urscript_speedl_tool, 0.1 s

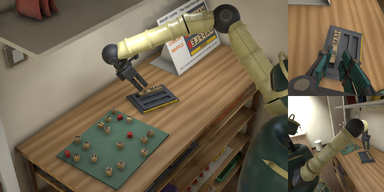R -13 1062 1516, 50 82 26, 46 0 -89, 26. Base. Camera 1150, 0 60 80, 100 0 0

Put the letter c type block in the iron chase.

speedl(in_tool([-0.148, 0.100, -0.126, -0.43, -0.13, 0.65]), a=5)
rq_move(196)
set_base([0.000, 0.000, 0.00])
